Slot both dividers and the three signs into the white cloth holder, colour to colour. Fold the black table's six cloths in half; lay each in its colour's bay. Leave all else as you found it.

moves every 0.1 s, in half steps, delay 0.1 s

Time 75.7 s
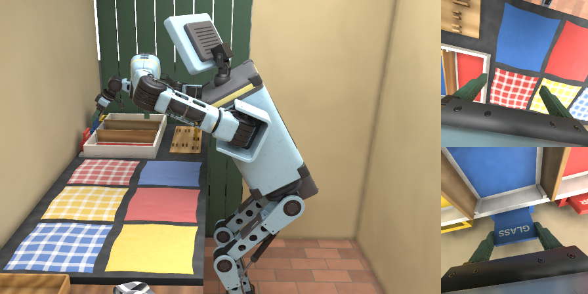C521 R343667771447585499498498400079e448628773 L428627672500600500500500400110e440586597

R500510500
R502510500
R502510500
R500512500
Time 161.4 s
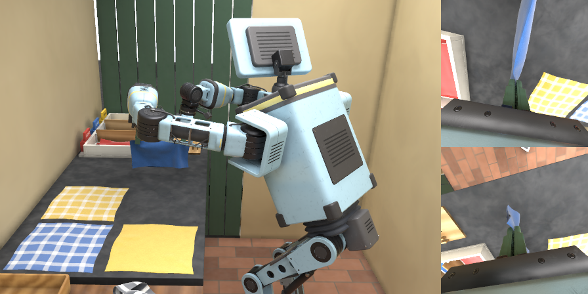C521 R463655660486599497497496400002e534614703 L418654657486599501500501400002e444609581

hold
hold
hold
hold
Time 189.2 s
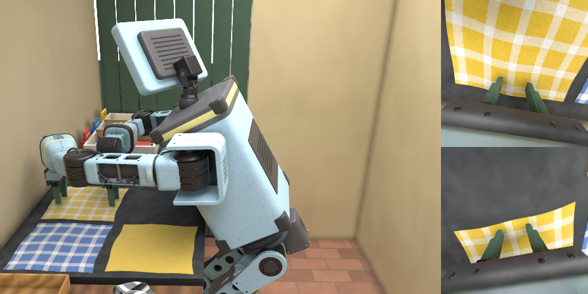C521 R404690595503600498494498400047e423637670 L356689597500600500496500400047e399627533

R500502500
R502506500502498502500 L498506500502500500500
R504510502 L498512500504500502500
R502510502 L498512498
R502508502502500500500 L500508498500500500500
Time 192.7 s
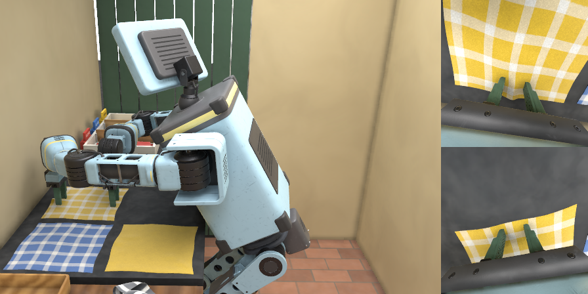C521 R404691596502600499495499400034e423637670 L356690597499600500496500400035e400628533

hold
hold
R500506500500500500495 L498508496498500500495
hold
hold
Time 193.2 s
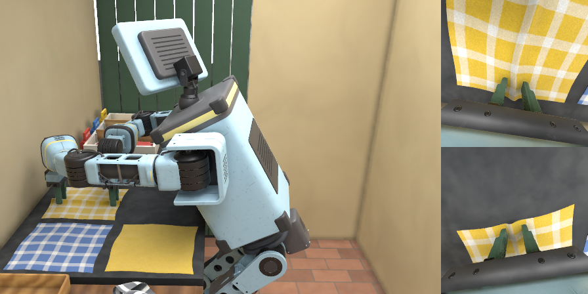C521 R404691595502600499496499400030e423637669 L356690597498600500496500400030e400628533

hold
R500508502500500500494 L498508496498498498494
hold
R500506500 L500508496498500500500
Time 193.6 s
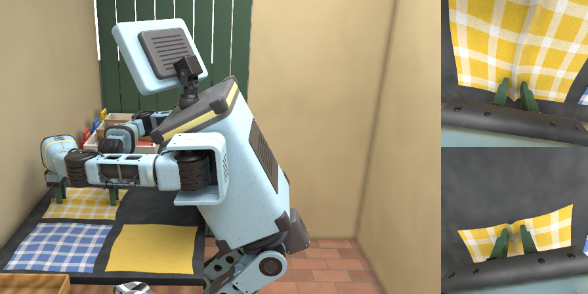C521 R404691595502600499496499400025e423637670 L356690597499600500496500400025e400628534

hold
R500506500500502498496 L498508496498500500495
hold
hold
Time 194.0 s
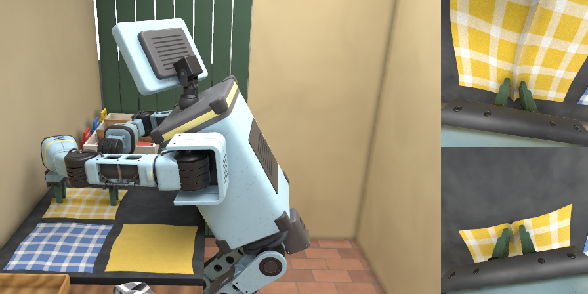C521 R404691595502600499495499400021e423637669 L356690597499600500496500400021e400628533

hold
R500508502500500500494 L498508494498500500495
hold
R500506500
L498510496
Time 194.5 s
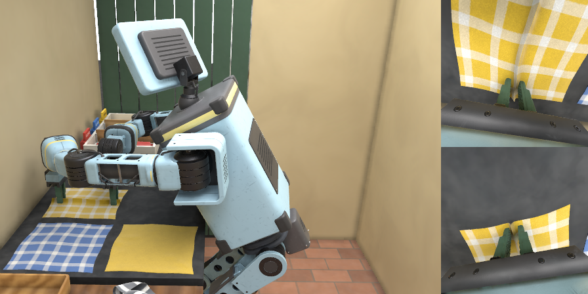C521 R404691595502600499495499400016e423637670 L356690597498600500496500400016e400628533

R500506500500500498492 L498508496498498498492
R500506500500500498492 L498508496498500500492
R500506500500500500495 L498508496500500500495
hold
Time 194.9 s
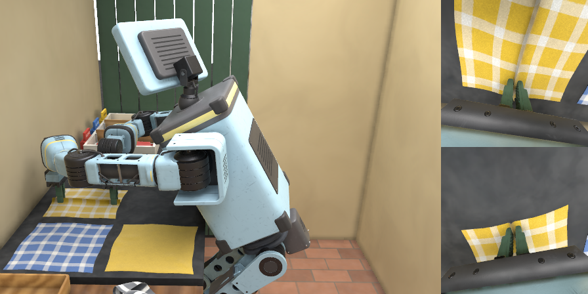C521 R404691595503600499495499400007e423637669 L356690597498600500496500400003e400628534

hold
L500508496498500500500
hold
hold
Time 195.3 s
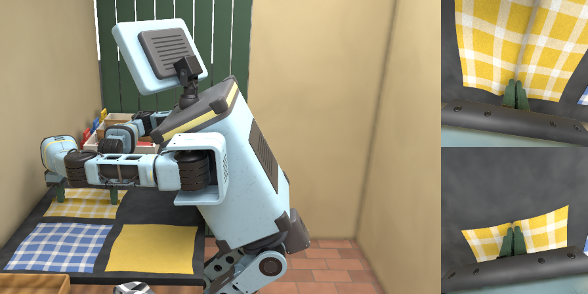C521 R404691595502600499495499400002e423637669 L356690597498600500496500400002e400628533

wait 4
R500502502 L500504498
R500496502 L500496496
R500486502 L500486496
R500476500 L500476498
R500472500 L500472500502500498500
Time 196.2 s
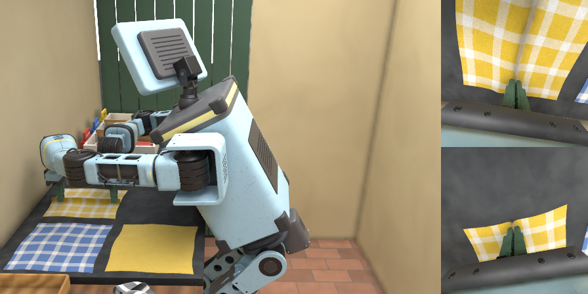C521 R404689596502600499495499400002e423637670 L356688596499600500496500400002e399627532

R500472502502500500500 L500472500
R500472500 L500472498
R500470500 L500470498
R500464500 L502464498
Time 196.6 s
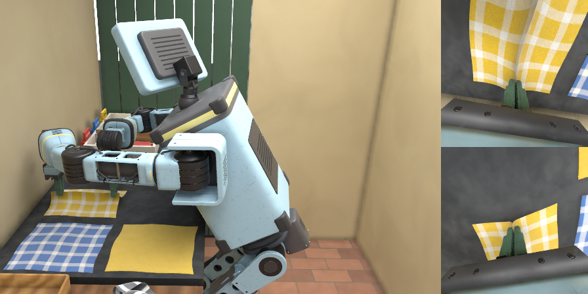C521 R404683596502600500495500400002e422633670 L356682596500600501496501400002e399624531

R500458498 L504458496
R502456496 L504454494
R502454496 L504454496
R502454496 L504454494
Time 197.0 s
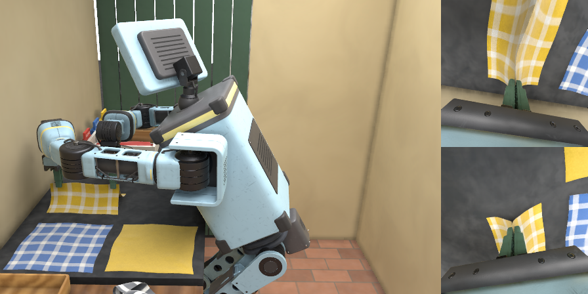C521 R404673595502600499495499400002e421629669 L357672595499600501496501400002e398619530

R502456494e493468489 L503456490500498500500
R501464486500496500500e493458489 L504462474500494500500
R500472478500490500500e491454481 L503470458500488500500
R498478470500486500500e490466473 L500476444500486498500
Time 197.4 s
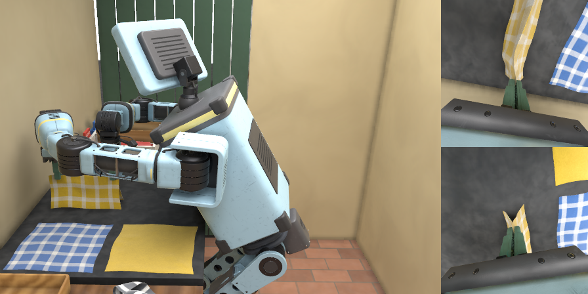C521 R405664593502600499497499400002e420622667 L358663591499600501499501400002e398615526

R496482466498484502500 L500484438500484498500
R496484466498482502500 L500484438500482500500
R496484466498482502500 L500484438500482500500
R496486466498484502500 L500484438500484500500
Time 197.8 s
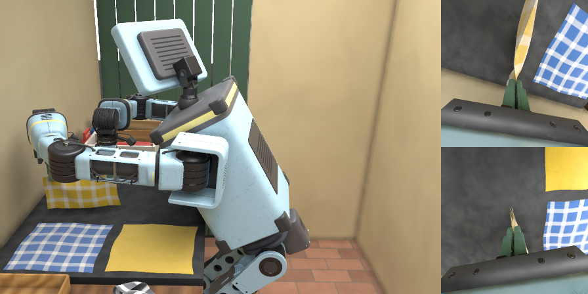C521 R404660585501600498510498401002e417617661 L358659578499600501512501401002e397613513

R496486466498484502500 L500486438500484498500
R494484466498482504500 L502486436498484498500
R495482464498482504500 L505484434498482500500
R495482464498482502500 L505482432500482500500
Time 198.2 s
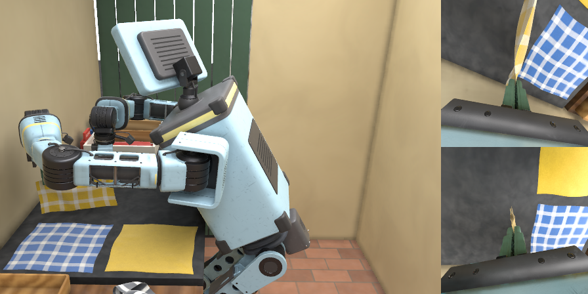C521 R403657578500600496523496403002e416615654 L358656564500600501524501403002e398612500

R495484462498482502500 L505484432500482500500
R493484461496482502500 L503484434500482500500
R493484463496482502500 L503484434500482498500
R493484463498482502500 L505484434500482498500
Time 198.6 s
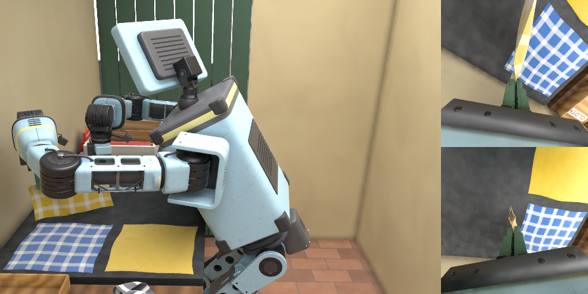C521 R402653569499600494536494407002e415613647 L359652549499600501537501407002e401611487

R491484461498482504500 L507484434500482500500e524490448
R491482459498482504500 L507482432500482500500e523488452
R491482459498482502500 L507482434500482500500e528492450
R491484459498482502500 L509484434498482500500
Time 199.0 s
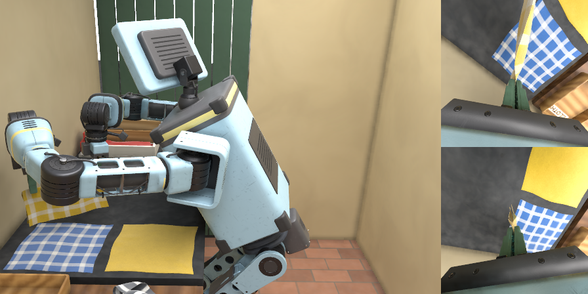C521 R400649561498600492548494413002e415611639 L360649535499600501550501413002e407609475

R489484461498482502500 L509484434498482500500
R490486465498484502500 L508486440500482498500
R492486469498486502500 L505486450500484498500
R494490477498490502500 L505490464500490500500
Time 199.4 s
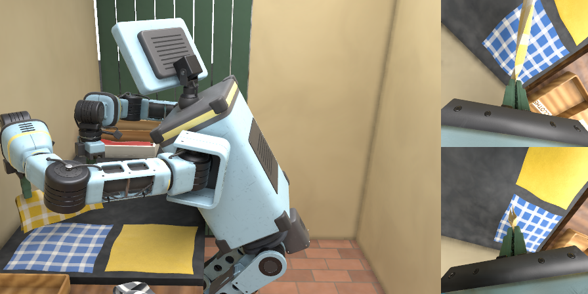C521 R398646553498599490559493420002e415609631 L362645521500600501561501421002e412609466

R495494486498494502500 L502494476500494500500
L501498488
R500498498500498500500
hold
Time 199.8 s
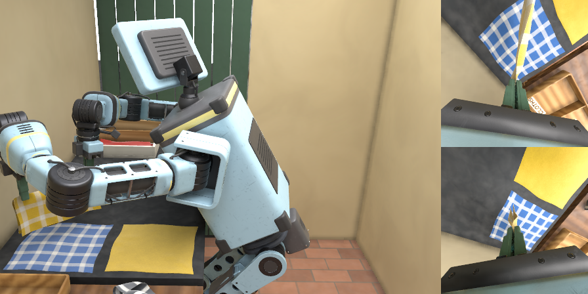C521 R397644550498599489562493422002e416608628 L362644517500600501564501423002e415608463

R500500500
hold
hold
hold
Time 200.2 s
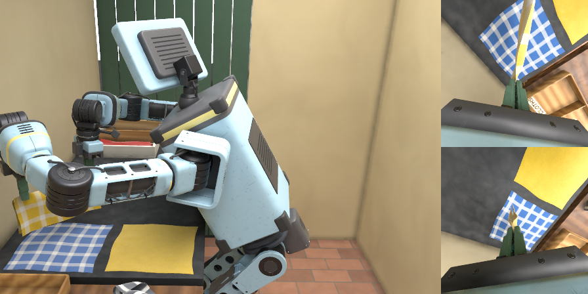C521 R397644550498599489563493422002e416608628 L362644517500600501564501423002e415608463

R500500502
hold
hold
hold
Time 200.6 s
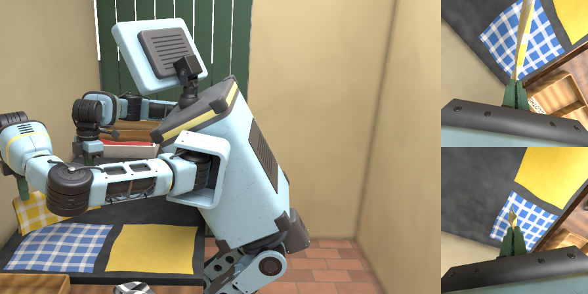C521 R397644550498599489563493422002e416608628 L362644517500600501564501423002e415608463

hold
hold
hold
hold
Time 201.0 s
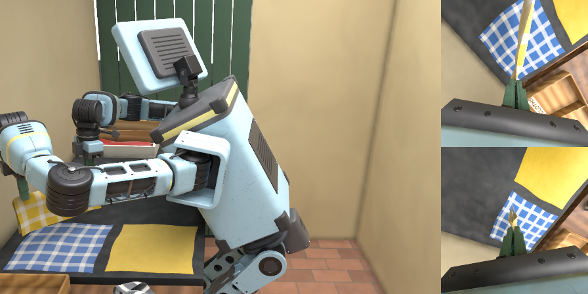C521 R397644550498599489563493422002e416608628 L362644517500600501564501423002e415608463

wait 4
B498496496
B495490488
B492483480
B488477473
B485472468
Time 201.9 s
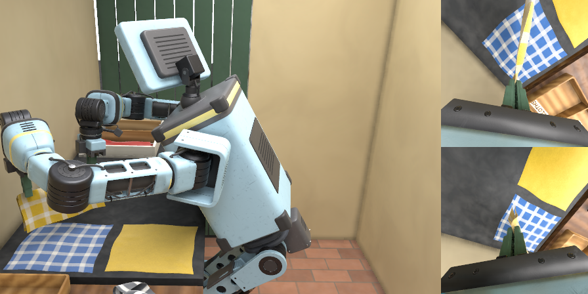C521 R398645557498599489560493420002e420608634 L363644525500600501561501421002e414608469

B484469464
B483468461
B483468461
L500500500500500502500 B483469463
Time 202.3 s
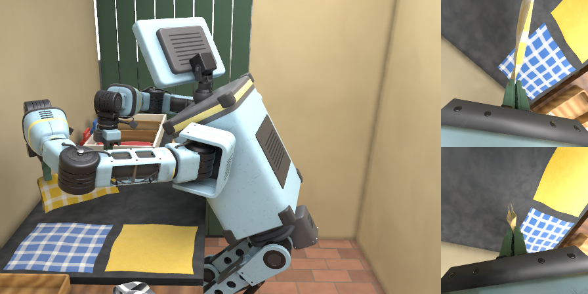C521 R406644581496599489551493414002e436608655 L367644553500600501553501415002e412608492

B485471466
B487475471
B490481477
B494488485
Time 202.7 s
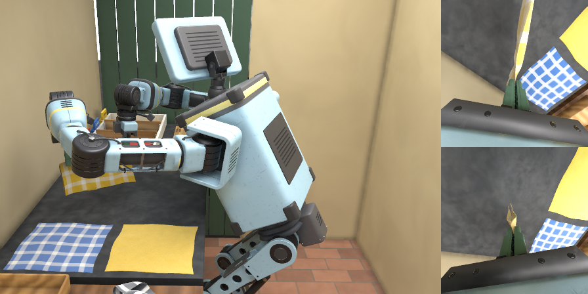C521 R417644603495599490542493410002e453608674 L375644579499600501544501410002e413608513

B498495493
B501497497
B504493494
B507487488
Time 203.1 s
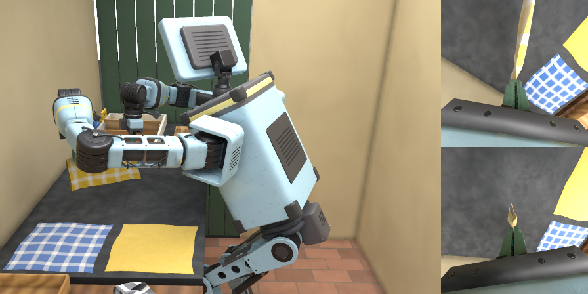C521 R419644609495599490539493408002e459608679 L377644586499600501541501409002e413608520

B511481482
B513476477
B515471473
B517468470
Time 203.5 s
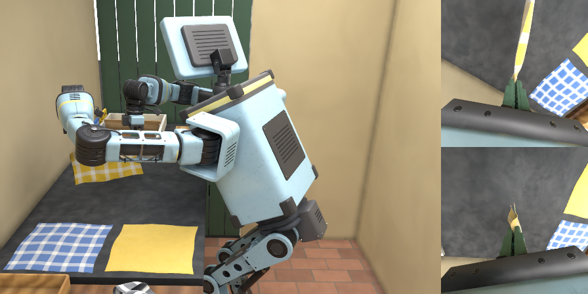C521 R419644623495599490535493407002e462608691 L375644603499600501536501407002e408608534

B519466467
B519465466
B519464466
B519465467
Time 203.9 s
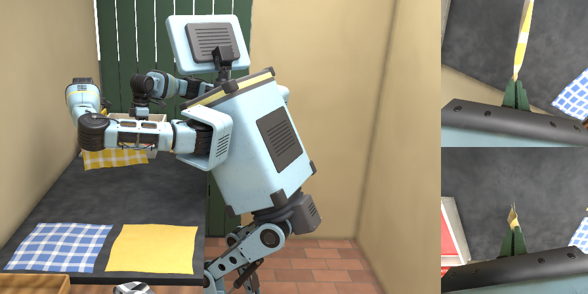C521 R420644651494599491525493404002e470608714 L375644635500600501527501404002e401608563

B518467468
B517469470
B515472474
B513477478
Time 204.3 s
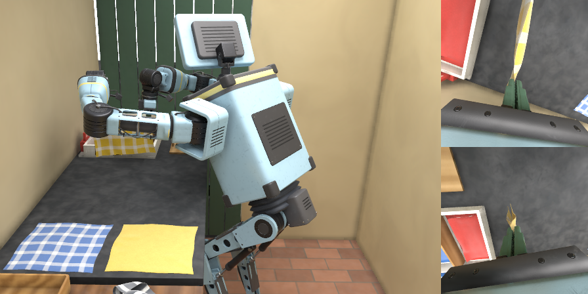C521 R425644679493599491516493402002e480608736 L378644667500600501517501402002e397608593

B510482483
B507488488
B503494494
B502497497
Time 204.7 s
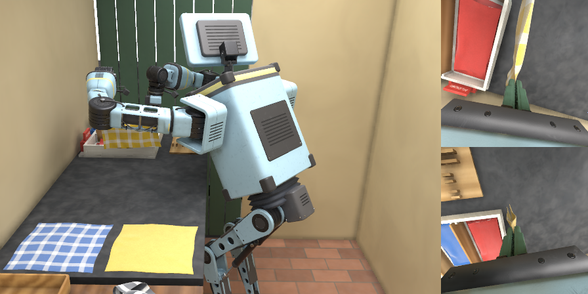C521 R429644694492599492511492401002e487608749 L381644685500600501512501401002e396608610

B507494496
B515488491
B522480486
B528474482
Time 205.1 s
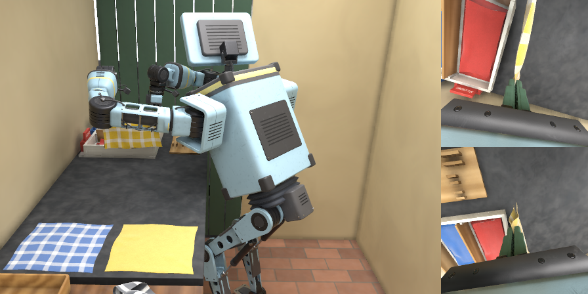C521 R429644699492599493509493401002e488608753 L381644690500600502510502401002e395608616

B533469479
B536467477
B537466477
B537466477
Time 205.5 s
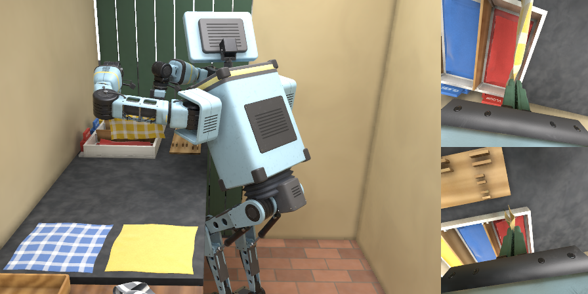C521 R430644725492599493503493400002e492608775 L382644719500600501504501400002e391608644

B535467477
B532470479
B528475482
B522480486
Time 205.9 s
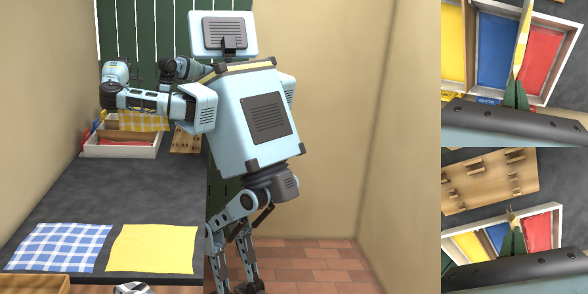C521 R433644753491599493496492400002e499608799 L385644751500600501497501400002e389608675

B515486490
B507493495
hold
hold
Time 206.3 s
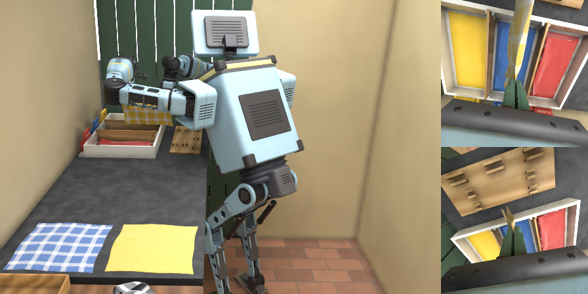C521 R436645767491599493493492401002e503608809 L388644766500600501494501400002e389608689

hold
hold
hold
hold
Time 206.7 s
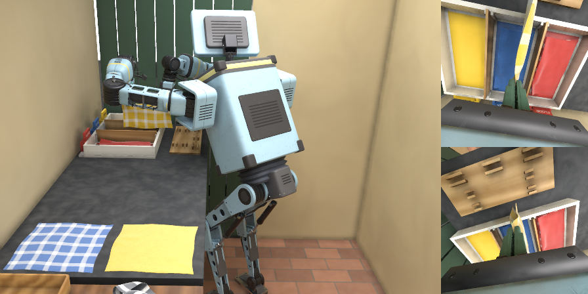C521 R435644765491599493493493401002e502608809 L387644764500600501494501400002e389608689

hold
hold
hold
hold
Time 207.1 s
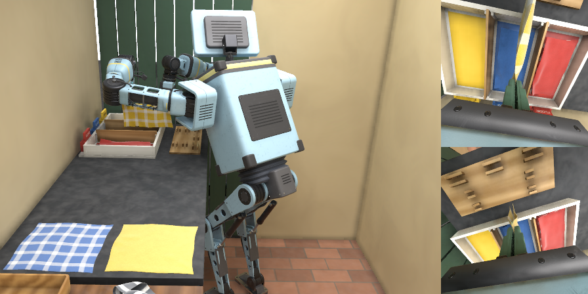C521 R436644765491599493493493401002e503608809 L387644765500600501494501400002e389608689

hold
hold
hold
hold
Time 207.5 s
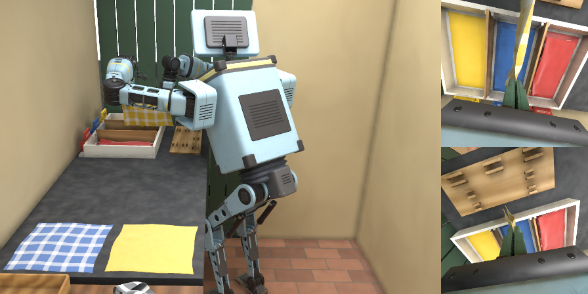C521 R436644766491599493493493401002e503608809 L387644765500600501494501400002e389608689

hold
hold
hold
hold
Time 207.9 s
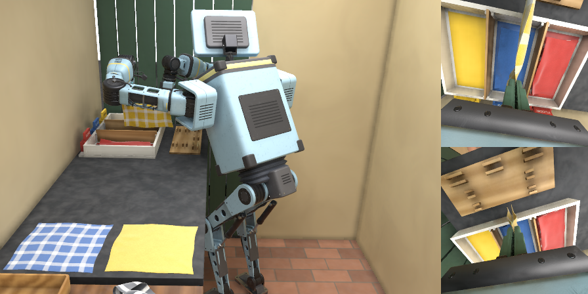C521 R436644766491599493493493401002e503608809 L387644765500600501494501400002e389608689

hold
hold
hold
hold
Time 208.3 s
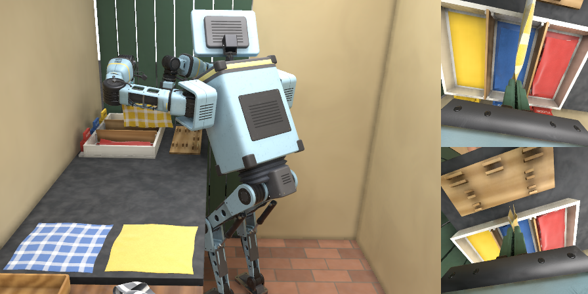C521 R436644766491599493493493401002e503608809 L387644765500600501494501400002e389608689

hold
hold
hold
hold
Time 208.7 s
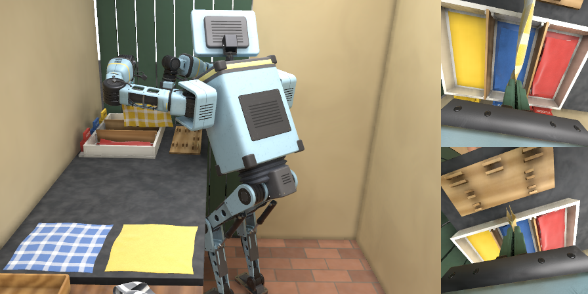C521 R436644766491599493493493401002e503608809 L387644765500600501494501400002e389608689

hold
hold
hold
hold
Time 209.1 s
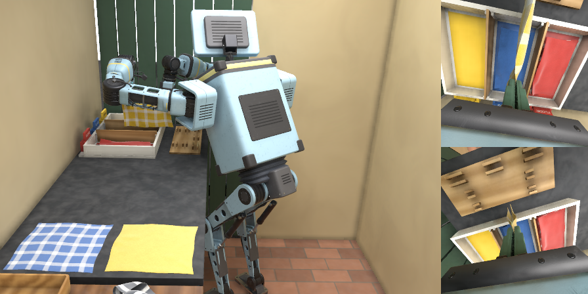C521 R436644766491599493493493401002e503608809 L387644765500600501494501400002e389608689

hold
hold
hold
hold
